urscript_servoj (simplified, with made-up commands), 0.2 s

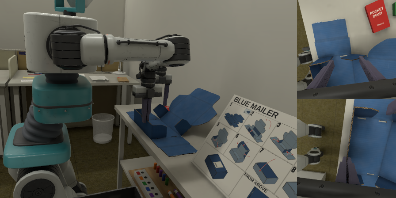R joints 93 4 -106 91 -88 74 -3, 404 41 68, 1 0 -100, 100 -2 1, 3. L joints 83 34 -88 80 85 -87 -44, 538 195 94, 1 0 -100, 100 0 1, 83. Torso joints 356. Base. Camera -11 -870 447, 41 87 -27, 91 -40 8
right: servoj([1.6174, 0.0746, -1.8584, 1.5828, -1.5391, 1.2843, -0.0541])
right: rq_move(249)
left: servoj([1.4543, 0.5936, -1.5434, 1.4004, 1.4781, -1.5148, -0.7636])
left: rq_move(90)
set_torso([0.356])
set_base([0.000, 0.000, 0.0000])

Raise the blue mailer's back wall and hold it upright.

right: servoj([1.5916, 0.0691, -1.8747, 1.5619, -1.5420, 1.2712, -0.0522])
right: rq_move(255)
left: servoj([1.4472, 0.6169, -1.5368, 1.4490, 1.5117, -1.5539, -0.7402])
left: rq_move(92)
set_torso([0.355])
set_base([0.000, 0.000, 0.0001])
